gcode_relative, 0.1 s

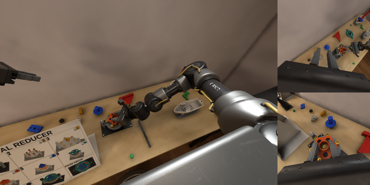R 492 -9 105, 45 63 -63, 82 -58 1, 34. L 599 252 414, 41 -49 -77, -77 -64 0, 23. Base. Camera 124 -27 711, 62 -23 -75, -35 -94 0

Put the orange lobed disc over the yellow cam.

T1 G91 G1 X0.1 Y0.3 Z-0.9 A0.0 B0.0 C0.0 S0.0
